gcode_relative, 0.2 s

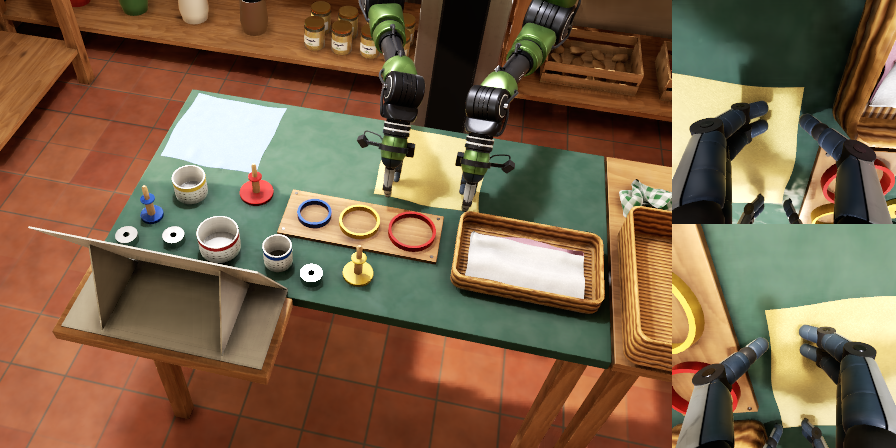R 530 -95 25, 0 0 -100, -100 0 0, 34, tips 0 -26 146, 12 25 147, -12 25 147. L 533 86 25, 0 0 -100, 100 0 0, 34, tips 0 26 145, 12 -25 146, -12 -25 147. Base. Camera 1643 17 1187, -63 -14 -76, -23 97 1

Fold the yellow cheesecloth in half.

T1 G91 G1 X0.0 Y0.1 Z-4.8 A0.0 B0.0 C0.0 S33.5
T2 G91 G1 X-0.2 Y0.1 Z-4.9 A0.0 B0.0 C0.0 S33.5
